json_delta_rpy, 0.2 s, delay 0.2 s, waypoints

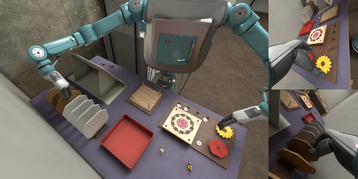R 537 -502 140, 16 -6 -99, 38 92 1, 0, tips 15 38 124, 21 53 125, 4 53 126. L 477 299 81, 0 0 -100, -38 92 0, 89, tips 15 5 125, 21 -98 125, 4 -99 125. Base. Camera 830 -54 656, -61 -18 -77, -25 97 -3

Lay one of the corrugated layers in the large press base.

{"right": {"position": {"x": -0.1, "y": 0.1, "z": 21.5}, "rotation": {"roll": -0.5, "pitch": 0.1, "yaw": 0.0}, "thumb": {"thumb_x": 0.8, "thumb_y": 8.0, "thumb_z": -2.5}, "index": {"index_x": -0.2, "index_y": -2.5, "index_z": -1.3}, "middle": {"middle_x": 0.0, "middle_y": -4.0, "middle_z": -2.0}}, "left": {"rotation": {"roll": 0.1, "pitch": 0.0, "yaw": 0.2}, "thumb": {"thumb_x": 0.1, "thumb_y": 0.0, "thumb_z": 0.0}, "index": {"index_x": -0.1, "index_y": -0.2, "index_z": 0.0}, "middle": {"middle_x": 0.0, "middle_y": 0.7, "middle_z": 0.0}}, "base": {"forward": -0.1, "left": 0.0, "turn_left": 0.0}}
